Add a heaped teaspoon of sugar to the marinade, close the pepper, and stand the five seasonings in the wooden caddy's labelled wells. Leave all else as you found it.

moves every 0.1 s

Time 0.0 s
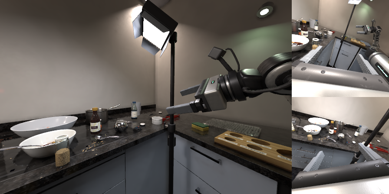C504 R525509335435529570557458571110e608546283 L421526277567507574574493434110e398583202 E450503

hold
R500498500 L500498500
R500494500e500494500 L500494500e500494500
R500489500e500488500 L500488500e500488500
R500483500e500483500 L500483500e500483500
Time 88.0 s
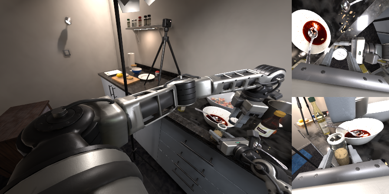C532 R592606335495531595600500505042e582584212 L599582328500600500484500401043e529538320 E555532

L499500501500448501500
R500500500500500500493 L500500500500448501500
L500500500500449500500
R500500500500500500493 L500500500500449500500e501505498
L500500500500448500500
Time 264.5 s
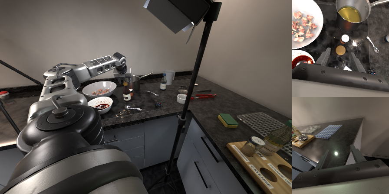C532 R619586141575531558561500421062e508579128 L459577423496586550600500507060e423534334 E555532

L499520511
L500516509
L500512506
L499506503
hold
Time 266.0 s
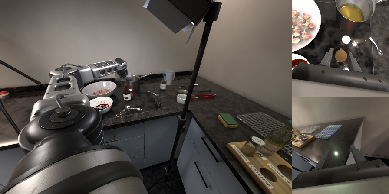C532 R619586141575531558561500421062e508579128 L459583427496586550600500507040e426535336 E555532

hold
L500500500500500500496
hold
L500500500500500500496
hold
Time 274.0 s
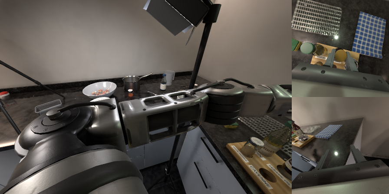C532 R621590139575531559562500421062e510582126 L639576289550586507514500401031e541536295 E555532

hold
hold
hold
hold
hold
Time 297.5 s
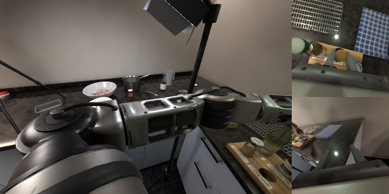C531 R621590139575531559562500421062e510582126 L639585290550586507514500401031e540541297 E555532

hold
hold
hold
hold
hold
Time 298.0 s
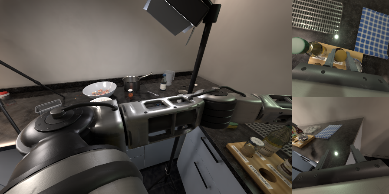C531 R621590139575531559562500421062e510582126 L639585290550586507514500401031e540541297 E555532

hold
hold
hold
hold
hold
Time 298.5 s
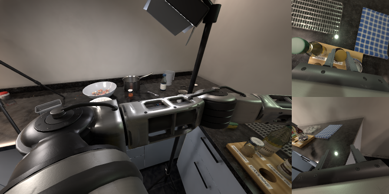C531 R621590139575531559562500421062e510582126 L639585290550586507514500401031e540541297 E555532

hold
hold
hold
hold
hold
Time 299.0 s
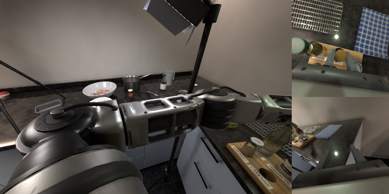C531 R621590139575531559562500421062e510582126 L639585290550586507514500401031e540541297 E555532

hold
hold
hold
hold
L500499500
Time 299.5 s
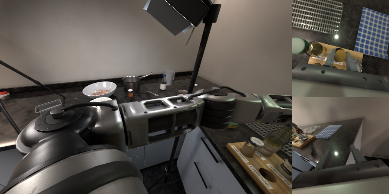C531 R621590139575531559562500421062e510582126 L639585290550586507514500401031e540541297 E555532

hold
hold
hold
L500500500500500500521
hold
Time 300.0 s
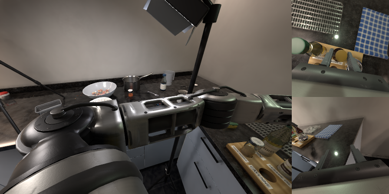C532 R621590139575531559562500421062e510582126 L639585290550586507514500401052e540541296 E555532

hold
hold
L499499500
L496494500
L491487499
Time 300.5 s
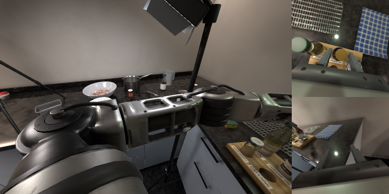C531 R621590139575531559562500421062e510582126 L638584289550586507514500401052e540541298 E555532

L484479499
L476476498500500500503
L465479497
L455484497500500500506
L449487498
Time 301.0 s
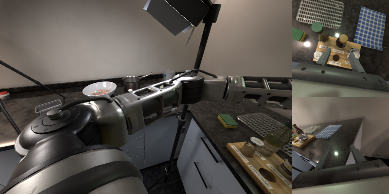C531 R621590139575531559562500421062e510582126 L620573288551586508514500401058e531537315 E555532

L447488498
L446488498
L446488501500499501505
L446489506500497501500
L447491511499495501500
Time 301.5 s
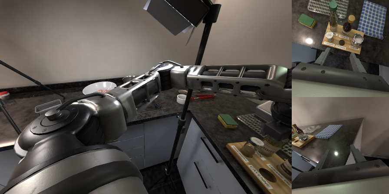C532 R621590139575531559562500421062e510582126 L591567289551586509517501401063e514535332 E555532

L449494517499492501500
L450495523500490500500
L452497529500489500500
L454498533500487500503
L457500537500486500500
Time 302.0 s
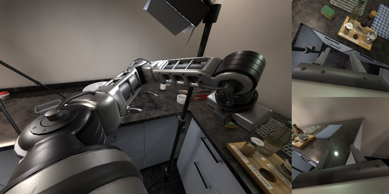C532 R621590139575531559562500421062e510582126 L566565303549585519537500407066e493534343 E555532

L459501539500485500500
L459502540500485501500
L459502540500485500500
L459501540501485500500e446500501
L459501540501485500500e448500496
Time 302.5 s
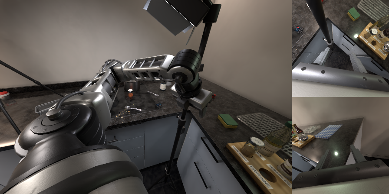C532 R621590139575531559562500421062e510582126 L543565325542585532561500421066e465536347 E555532

L460501539501484500500e448500493
L459501539501484500503
L459501539501485500500
L459501539500485500500
L459501539500485500500
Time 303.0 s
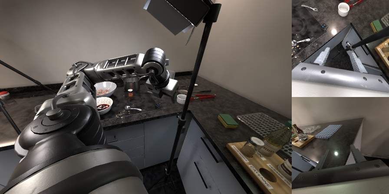C532 R621590139575531559562500421062e510582126 L521566346532584544581500441066e438537340 E555532

L459501539501485500500
L458501539501485500500
L458501539501485499500
L458501539501485499500
L459501538501485500500
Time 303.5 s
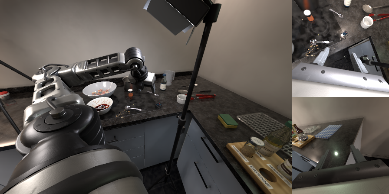C532 R621590139575531559562500421062e510582126 L498566367519583552594500466069e419537327 E555532

L460502539501485500500
L460504540501486501503e487501488
L462507541501487500500e493502492
L465510542501487500500e496501496
L469513544501489500500
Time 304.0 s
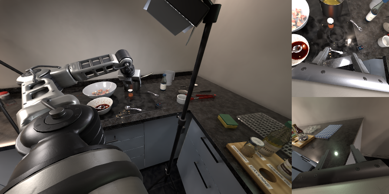C532 R621590139575531559562500421062e510582126 L478570389506583556600500490072e414537322 E555532

L472516545501491500500
L477521545501492500500
L481524545501494501500
L486527545501495501500
L489529544501497500500
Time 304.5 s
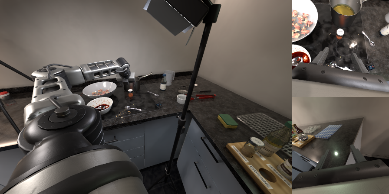C532 R621591139575531559562500421062e510582126 L466583413498582557600501503072e419537327 E555532

L493531544
L496532543
L499531539
L500527533
L501520524
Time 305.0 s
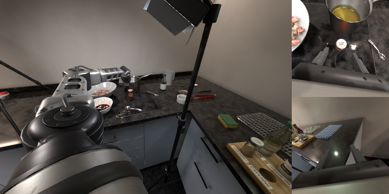C532 R621590139575531559562500421062e510582126 L463598433498582557600501503072e433540337 E555532

L501513516
L502506507
L502502502
hold
L501500500500499500500
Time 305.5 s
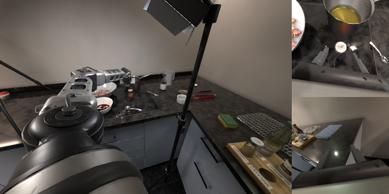C531 R621591139575531559562500421062e510582126 L463600437498582557600500503072e437542340 E555532

hold
hold
hold
hold
hold
